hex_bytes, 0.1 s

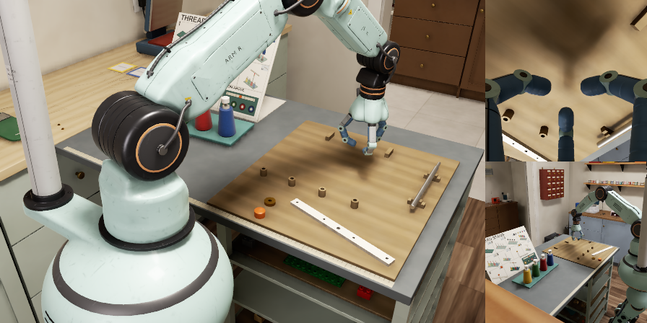R 297 628 1061, -2 100 1, 88 3 -47, 36, tips 0 -26 133, 22 13 133, -22 13 133. Base. Camera 707, -1 53 85, 100 2 0

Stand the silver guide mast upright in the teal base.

81A8B37FF7EC7FE95DBFD800800800800800800800800800800800800
